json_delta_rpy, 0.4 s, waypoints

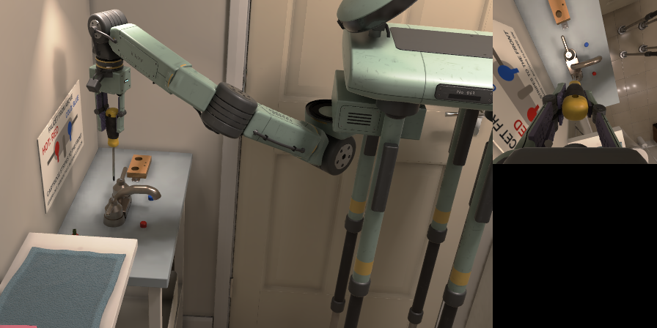R 762 53 273, 0 0 -100, -97 25 0, 31. Camera 331 1394 954, 6 -87 -49, -99 -10 6

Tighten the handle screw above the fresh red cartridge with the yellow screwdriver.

{"arm": {"position": {"x": -2.5, "y": 24.9, "z": -6.2}, "rotation": {"roll": 0.0, "pitch": 0.0, "yaw": 46.3}, "grip": 0.18}}
